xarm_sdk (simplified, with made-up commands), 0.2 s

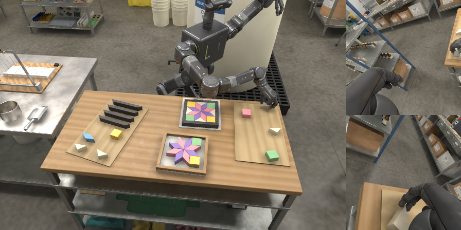R 546 8 40, 0 0 -100, 98 19 0, 47, tips 15 16 124, 24 78 126, 7 78 126, -10 40 66, -21 39 59. L 267 291 451, 0 0 -100, -100 0 0, 96, tips 15 12 123, 21 -106 124, 4 -106 125, -13 -107 122, -28 -104 102. Base. Camera 1071 -1228 1100, -54 48 -69, 67 74 -1
right.set_servo_cartesian([546.2, 7.6, 40.0, 179.9, 0.0, 101.2])
right.set_gripper_position(417)
right.move_thumb(14.6, 15.8, 124.4)
right.move_index(23.8, 77.9, 125.5)
right.move_middle(6.6, 77.8, 125.5)
right.move_ring(-9.6, 40.5, 66.0)
right.move_little(-21.1, 39.5, 59.1)
left.set_servo_cartesian([266.7, 290.6, 450.7, 179.9, -0.1, -90.0])
left.set_gripper_position(850)
left.move_thumb(15.0, 12.0, 123.1)
left.move_index(21.1, -105.7, 124.2)
left.move_middle(4.0, -106.2, 125.3)
left.move_ring(-12.5, -106.9, 121.5)
left.move_little(-28.1, -104.4, 102.2)
base.move(0.0, 0.0, 0.0)

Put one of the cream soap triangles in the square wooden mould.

right.set_servo_cartesian([546.3, 7.6, 40.6, 179.8, 0.0, 101.2])
right.set_gripper_position(343)
right.move_thumb(14.6, 21.3, 124.4)
right.move_index(23.8, 71.9, 125.5)
right.move_middle(6.6, 71.8, 125.5)
right.move_ring(-9.7, 40.7, 66.0)
right.move_little(-21.8, 39.5, 58.5)
left.set_servo_cartesian([266.4, 290.7, 450.8, 179.9, -0.1, -90.0])
